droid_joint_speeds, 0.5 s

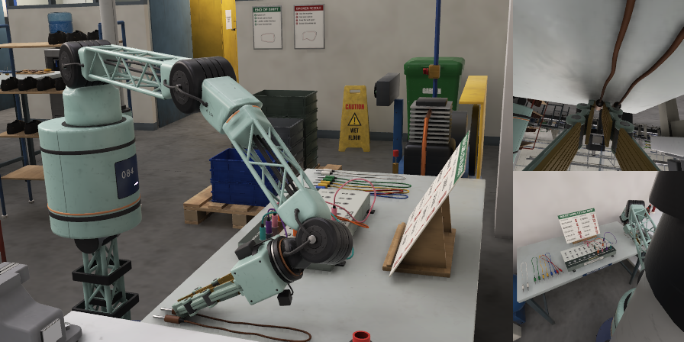R joints 32 87 42 -30 104 -27, 621 -570 25, -87 -3 -50, 3 -100 0, 15. Torso joints 235. Base. Camera 1190 -1620 633, -35 90 -26, 94 35 -4

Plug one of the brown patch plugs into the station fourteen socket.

[0.00, 0.00, 0.00, 0.00, 0.00, 0.00, 0.96, 0.000, 0.000, 0.000, 0.000]
